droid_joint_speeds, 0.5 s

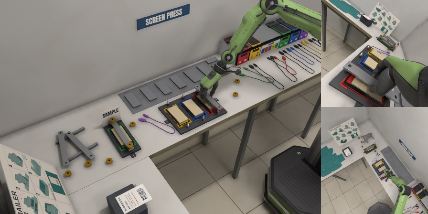R joints -54 130 91 -3 130, 546 -436 56, -1 -2 -100, 100 0 -1, 18, tips 14 30 124, 23 63 125, 6 63 125, -10 43 56. Torso joints 628. Base. Camera 1348 441 1128, -37 -61 -70, -85 52 -1

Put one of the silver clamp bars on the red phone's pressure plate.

[-0.01, 0.00, 0.00, -0.01, 0.00, 0.96, 0.000, 0.000, 0.000, 0.000, 0.000, 0.000, 0.000, 0.000, 0.000, 0.000, 0.000, 0.000, -0.004, 0.000, 0.000, 0.000]
